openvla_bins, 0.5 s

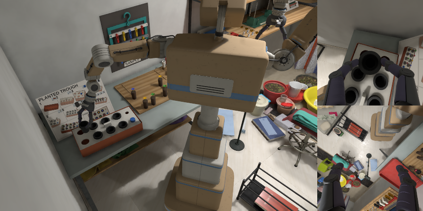R 602 -347 1252, 5 75 66, -95 -17 27, 126, tips 0 -74 146, 0 74 147. L -438 106 1356, -31 92 25, -76 -40 51, 50, tips 0 33 146, 0 -34 146. Base. Camera 1127, -5 -75 -66

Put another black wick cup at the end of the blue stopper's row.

128 128 128 128 128 128 255 128 128 128 128 128 128 124 166 122 127 117 118 72 128 128 128 128 128 128 128 128 128
